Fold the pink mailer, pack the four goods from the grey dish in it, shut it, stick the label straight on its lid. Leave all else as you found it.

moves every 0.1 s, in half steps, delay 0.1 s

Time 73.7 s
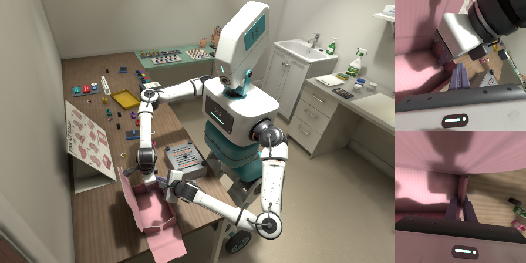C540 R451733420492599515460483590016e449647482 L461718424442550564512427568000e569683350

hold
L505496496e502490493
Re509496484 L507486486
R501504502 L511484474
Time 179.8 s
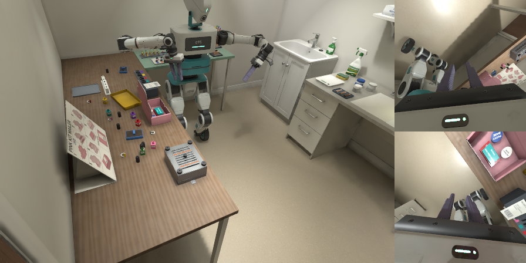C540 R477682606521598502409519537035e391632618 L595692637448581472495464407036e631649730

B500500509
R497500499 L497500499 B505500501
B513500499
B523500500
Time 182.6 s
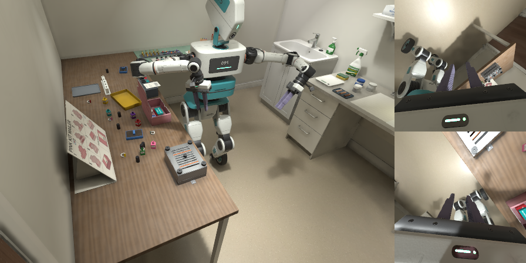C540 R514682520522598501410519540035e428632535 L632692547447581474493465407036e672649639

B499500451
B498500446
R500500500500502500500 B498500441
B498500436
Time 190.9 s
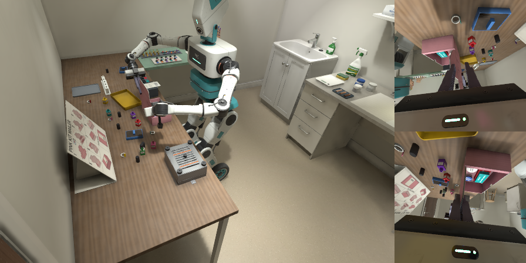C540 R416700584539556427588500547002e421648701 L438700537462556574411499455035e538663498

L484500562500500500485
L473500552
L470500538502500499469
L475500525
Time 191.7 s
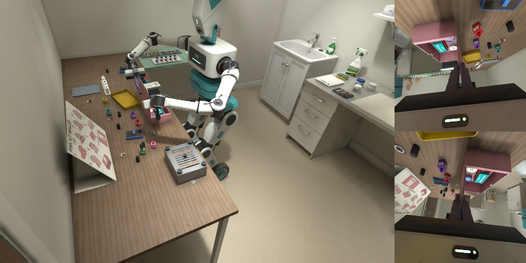C540 R416700584538556426589500546002e421648701 L432700553463556574411500455006e532665500

R500504500501500502527 L496502506
R494502513 L497506503
R484496530 L499508498
R472494559
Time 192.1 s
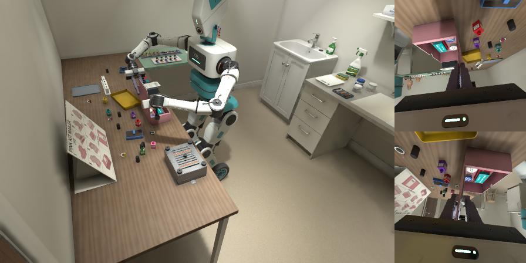C540 R415700586538556426589500546029e421648702 L432700555463556574410500456006e531665500

R459496581
R453496592
R453498588499500498500
R449500557e506498510
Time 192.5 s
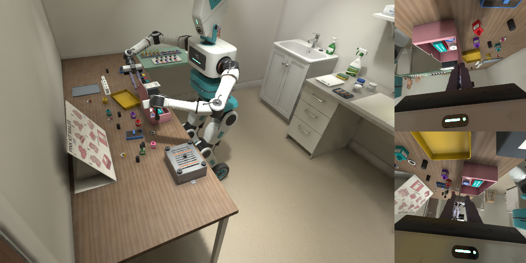C540 R407699602537556426589500545029e426649711 L431700554463555575411500455006e532665500

R447502519e487494479
R456504481e477498458
R471506460e478506455
R500504451e486504469
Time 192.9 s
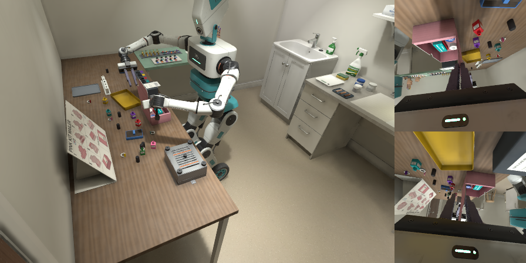C540 R397699608538555426589500545029e424648709 L431700554463555575411500455006e532665500

R529502454501502502517
R549498476
R558500499
R562500493
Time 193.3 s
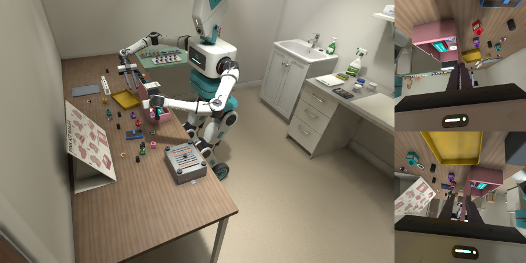C540 R401700599537556426589500545043e423649706 L432700555463555575410500456006e531666500

R562500473
R552500458 L499508496498496501500
R537502451499498498485
R521500451
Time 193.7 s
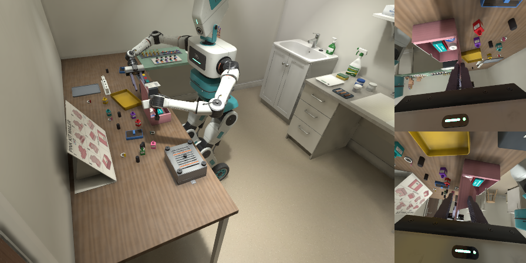C540 R413700595537556426589501545046e425648709 L432700554463555575410500456006e531666500

R510500455500500500469
R503500469
R503500481499500498477
R500500489
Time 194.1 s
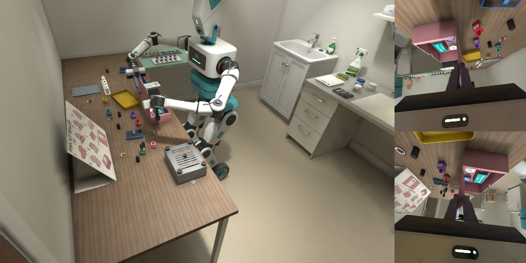C540 R417700586537556426589500545016e422649703 L432700554463555575410500455006e532666500

R498500490
hold
hold
R500504494
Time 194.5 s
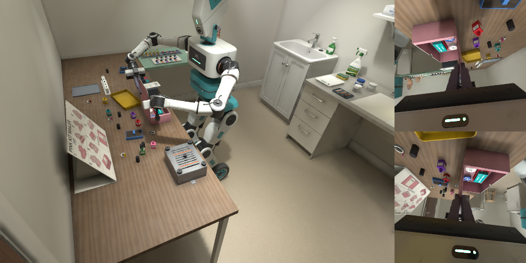C540 R416700585539556427589500546007e421649702 L432700554463555575410499455006e532666500

R500508494e500496500
hold
hold
hold
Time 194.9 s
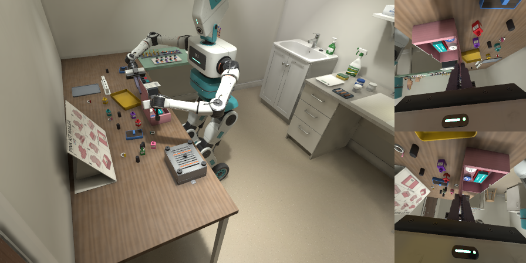C540 R416700585539556426589500546006e421648702 L432700554462555575411499455006e532665500

L500504506499498498510
L501502508499498498521
L503500507
L505500507499498498535
L511498500
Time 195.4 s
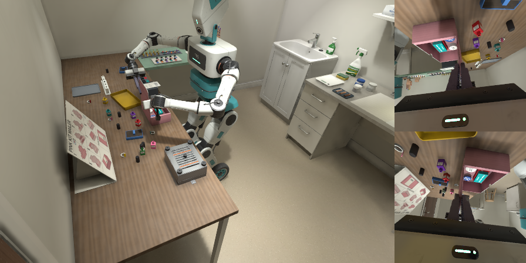C540 R416700585539555426589500546006e421648701 L432700554462555574411500455016e533665500

L515500483499500498523
R501508502 L520498475500500500500
L522494468498500501494
L515476457495500498500
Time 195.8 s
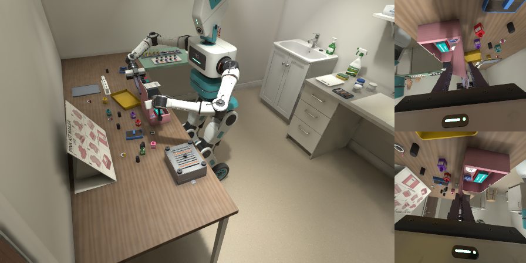C540 R416700584538555426589500545006e421648702 L435699552462556574411500454050e536665499

L501454448491500495500
L478436451486500491500
L456430464481500490500e437436510
L444436499481500490500
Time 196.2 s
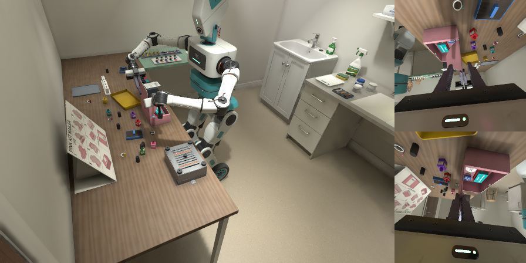C540 R416700584538555425589500545006e421648702 L436690542464562570411500454044e534658498

L442448534484500491500
L449464566487500494500
L456474584492500497500
L460484594497500499500
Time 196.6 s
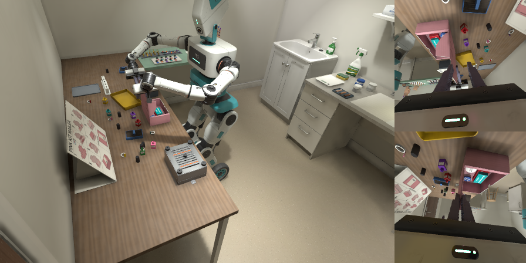C540 R415699585537555425589500545007e422648702 L424678545469573561411500454043e519646503

L466502582497500499500
L479514549
hold
L501498502
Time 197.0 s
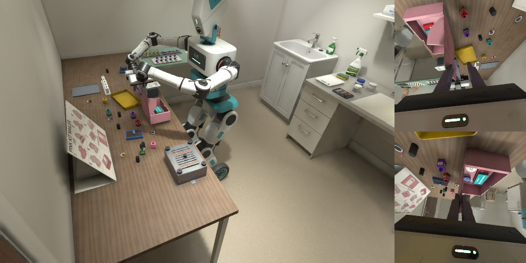C540 R417700584538555426589500546008e421648701 L418676560470575559411500455043e510644508

hold
L501500502
L511500506500502500500
L525502514500504500500
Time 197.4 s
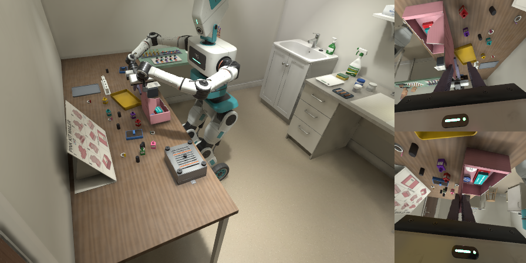C540 R417700584538555426589500546008e421648701 L418676560469574559411500455043e511644508

L536510520
L543520522
L541536522
L533546519
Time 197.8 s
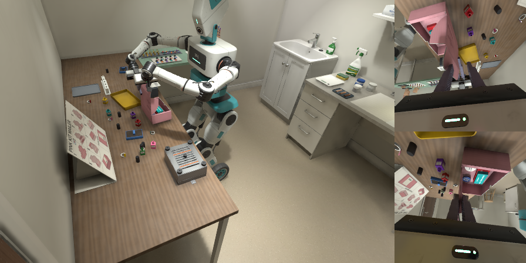C540 R418701585539556427588501548010e421648701 L425677563469574559410498456042e516645505

L522550513
L513556506500502496496
L502556499
R495492498499506498507 L497542499
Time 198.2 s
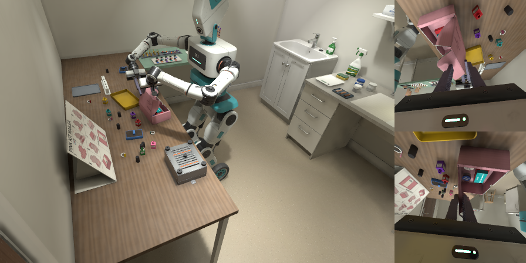C540 R417702585539557427588501547012e421649701 L430685566470574561410500456044e520650503

R496490501499506498500 L503522501
R497490503499506498514 L507502502
R497492508499504498500 L506490500498500501500e507486495
R498496512499504498514 L508490499498500501495
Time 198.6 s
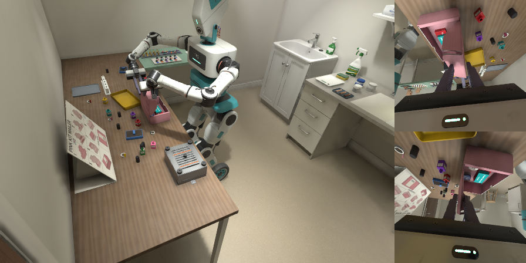C540 R417700585537556426589500545025e421648702 L430688566471574561410501457039e520651503

R498498516 L513498501
R499500520500500500509 L517502504
R494502528 L524506506
R491500536500500500504 L531510507
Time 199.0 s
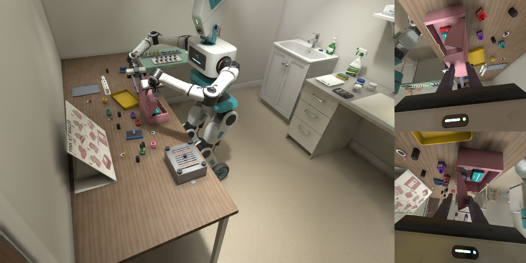C540 R416699588536556425590500543048e423648706 L433686566471574560410500457034e522649501

R479496545503500497500 L532512511
R469492547506500493508 L533514513
R468494534510500487500 L539526512
R480498514513498480510 L545538515
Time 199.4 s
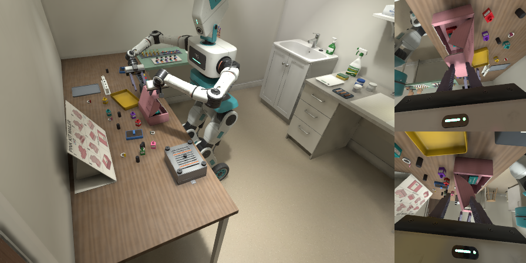C540 R412699597537557426590497543060e425648710 L439688569471574560410500456034e527650499

R507508480518498474500 L542548513
R530516451521498472510 L535552512
R542520438522498470500e470498419 L527550509
R543520435520498470510 L520542507
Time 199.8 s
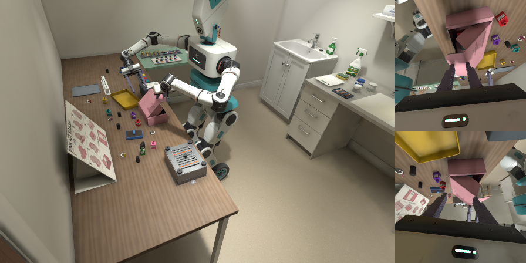C540 R413700594549558434587475543080e421648700 L448697572471574560410500457034e535654497

R543520435520498470500 L510524504
R542522438520498470504 L503508501
R536524445516500476500
R531528453510500483500
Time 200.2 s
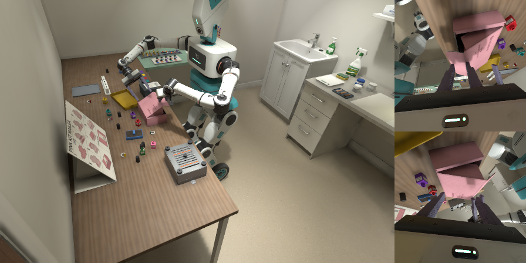C540 R422704580563554445577449538094e416650681 L451703573471574560410500457034e537657497

R526532462504500490500
R521534466502500495500
R518534469503502497500
R519536477503500497500
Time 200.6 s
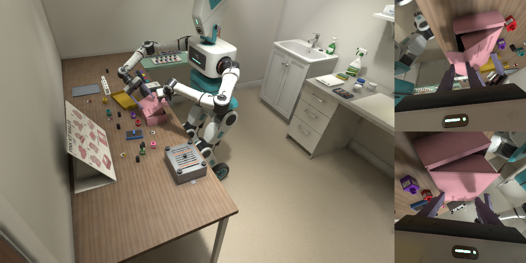C540 R428710571568551447572440535094e417655670 L451703573471574560410500457034e537657497

R515526488
hold
L500500500
hold
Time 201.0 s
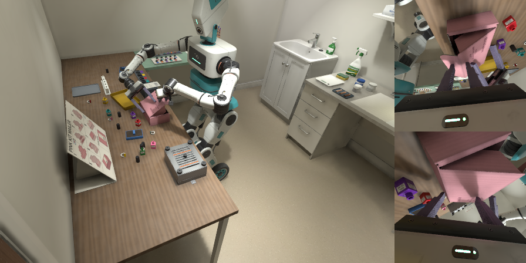C540 R431715568569550448571439535094e417658666 L451703573471574560410500457034e537657497

L501500502500500500482
R499502503500498500500 L509494518501498497500
R498502505500494500500 L520488539502496495473
L532490558503494492500
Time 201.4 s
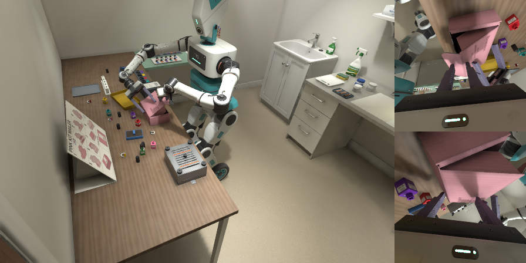C540 R431715568570550449570438535094e417658666 L452702576471574561410502456024e536657497

R499498503500496500500 L540498568505496491500e488492503
L541514565503498492500
L534526553504500494500
L514536531502500495500
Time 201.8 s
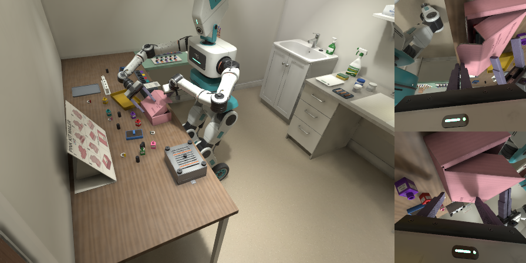C540 R430715569571550451569438537094e418658664 L461703590474574562412508453004e534655497

L491540510501500497500
L480536497501500502500
R500502500 L476532488497500508500
L471528486494500513500
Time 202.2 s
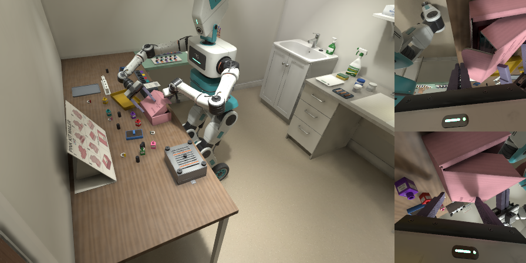C540 R430715569571550451569438537094e418658664 L459711592474574562412509454003e531660499

L465526484491500516500
L461518479487500522500
L459510478486500525500
L459502478489498526500
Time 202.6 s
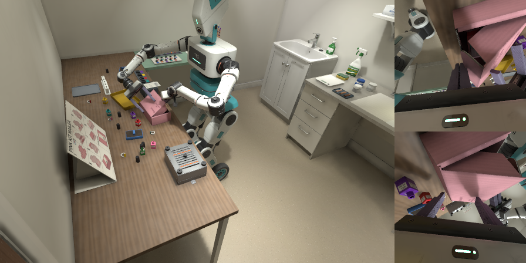C540 R430714568571550450569438537094e418658664 L453717589465574557412494454003e531662499

R505508502501498504500 L462496481488498524500
R505510502498498507500 L478496487491500516500
R506514504494498513500 L489492494496500510500
R511520506490498523500e495484536 L497488497497498508500
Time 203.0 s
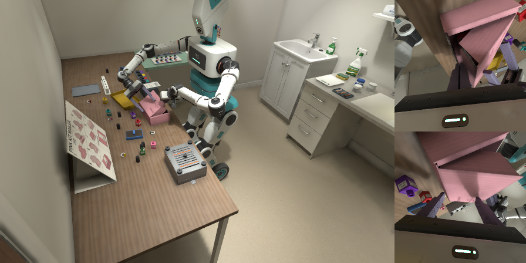C540 R430714568570550450570440538094e418658664 L448718586456573552413480455002e532663499

R514524509487498533500 L506482498497498508500
R518530512487498537500 L520474496498500507500
R517532510486498536500 L534472493501500502500e531482486
R508518503486498529500 L545474482503500497500e541474484
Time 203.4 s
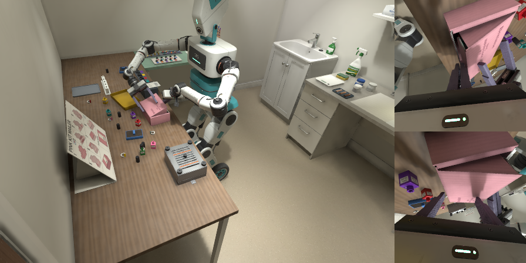C540 R432717569559558444581459542094e416654673 L452716587454573551414477455003e535663499

R505512502487498527500 L548474468503500492510
R503512503486500529500 L536472438504500490500
R503516503485500532500 L522470416504500488516
R503514501486500529500 L511472420504500488500
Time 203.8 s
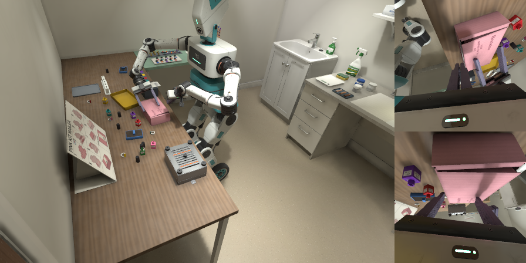C540 R433720570546563438587482546094e417653681 L461710576458574553413484454004e546657495

R503512501486500525500 L508480443503500490500
R501512504491500516500 L503490471
R500516504 L500498489
hold
